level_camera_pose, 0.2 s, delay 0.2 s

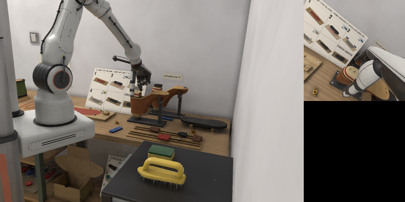R -74 383 1471, -1 100 1, 32 -1 95, 86, tips 21 -7 177, 21 140 179, 8 61 105, -14 57 93, -30 56 83. Base. Camera 577, 1 29 96, 100 -5 0
R481596618499600501532499595086t500500500i500500500m500500500r500500500l500500500 B500500500

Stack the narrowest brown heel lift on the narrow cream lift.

R481596618499600501532499595100t500491498i501508497r500500501l501499502
